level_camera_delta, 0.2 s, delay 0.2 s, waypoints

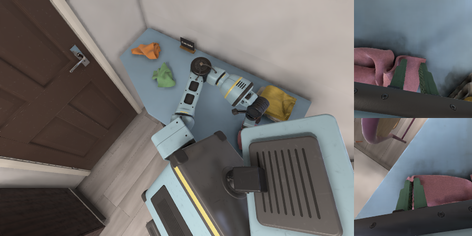R 429 910 187, 0 100 0, -96 1 -28, 5. L 287 904 325, 0 100 -2, 42 2 91, 25. Base. Camera 1746, -10 92 38, 99 10 0

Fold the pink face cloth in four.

R499503499500500501501 L505497510497500501509 B500500500
